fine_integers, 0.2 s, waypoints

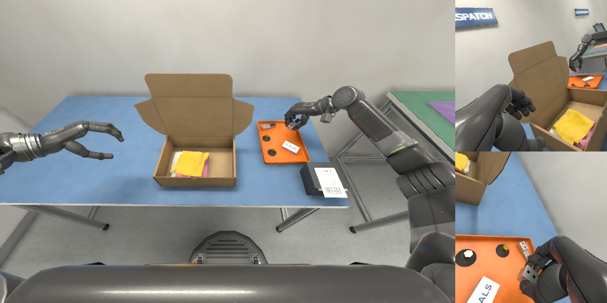R 577 -284 901, 7 6 -100, 64 77 9, 16, tips 16 30 124, 21 62 126, 4 60 125, -12 57 121, -27 58 109. L 364 341 1021, 16 -57 -81, -74 47 -48, 44, tips 15 -17 124, 21 -76 125, 4 -76 125, -13 -76 122, -28 -78 110. Base. Head 0 52. Camera 85 1 1378, 59 0 -81, 0 -100 0
57668,-28414,90115,10535,29110,1276,1628,1578,2960,12442,2055,6160,12551,355,6016,12494,-1229,5669,12144,-2721,5752,10924,36443,34117,102068,12582,-26026,9257,4374,1503,-1725,12414,2109,-7591,12513,415,-7606,12548,-1273,-7637,12180,-2765,-7824,10956,0,0,0,-8,9012

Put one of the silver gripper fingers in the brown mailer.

54069,-25922,91853,12728,28187,1337,133,1630,5529,11482,2005,4582,11966,404,5297,12208,-1185,5332,12009,-2715,5748,10925,36360,34101,102105,12588,-26044,9254,4369,1512,-1728,12415,2106,-7594,12510,418,-7609,12545,-1203,-7705,12108,-2760,-7810,10957,-6,3,2,-8,9007
